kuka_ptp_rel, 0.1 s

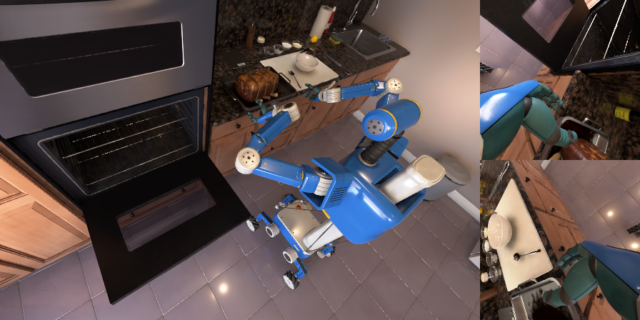R joints 105 76 -89 129 60 -82 -120, 592 -211 1023, 99 6 -14, -10 -47 -87, 57, tips 15 11 125, 21 83 125, 4 83 126. L joints 70 63 -46 127 48 -105 -134, 594 202 1023, 99 -5 -14, 10 -48 87, 57, tips 15 -10 125, 21 -83 125, 4 -83 125. Torso joints 454. Base. Camera -17 859 1779, 40 -43 -81, -56 -82 16

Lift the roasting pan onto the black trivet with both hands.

R: PTP_REL {A1 0.27, A2 0.35, A3 0.27, A4 0.82, A5 0.44, A6 -0.48, A7 0.26}
R: GRIP(56.6)
L: PTP_REL {A1 -0.18, A2 0.57, A3 0.35, A4 0.94, A5 0.16, A6 0.15, A7 0.21}
L: GRIP(57.2)
